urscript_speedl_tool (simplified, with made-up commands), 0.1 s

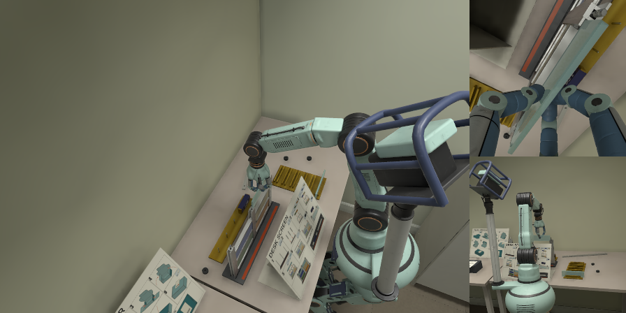R 28 1003 778, 4 100 -2, -90 5 44, 3, tips 0 -12 146, 6 6 144, -6 5 144. Base. Camera 1266, -6 72 69, 100 8 0

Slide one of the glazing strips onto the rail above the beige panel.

speedl(in_tool([0.001, 0.004, 0.074, 0.00, 0.00, 0.00]), a=5)
rq_move(255)
set_thumb([0.000, 0.000, 0.000])
set_index([0.000, 0.000, 0.000])
set_middle([0.000, 0.000, 0.000])
set_base([0.000, 0.000, 0.00])
